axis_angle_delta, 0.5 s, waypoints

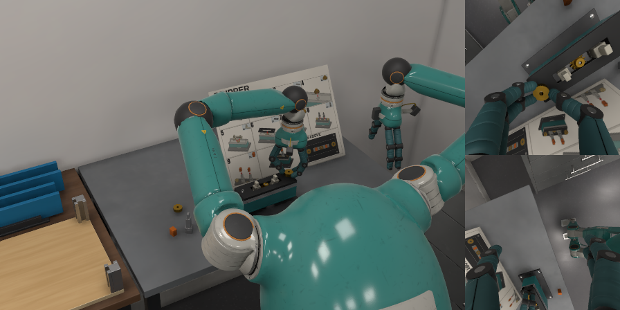R 337 -313 187, -1 0 -100, -98 18 1, 126, tips 0 -75 146, 12 74 147, -12 74 147. L 447 -84 99, 0 1 -100, 54 84 1, 16, tips 0 17 144, 12 -17 146, -12 -16 146. Base. Camera -696 543 1060, 76 -30 -57, -37 -93 0

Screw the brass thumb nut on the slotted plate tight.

right position: 0.0 0.0 0.0; index: 0.0 0.0 0.0
left position: 0.0 -0.1 0.0; rotation: 0.00 0.00 -1.00 67.6; gripper: 0.1; thumb: 0.0 -1.4 -0.5; index: 0.0 1.2 -0.4; middle: 0.0 1.1 -0.4
base: 0.0 0.0 0.0
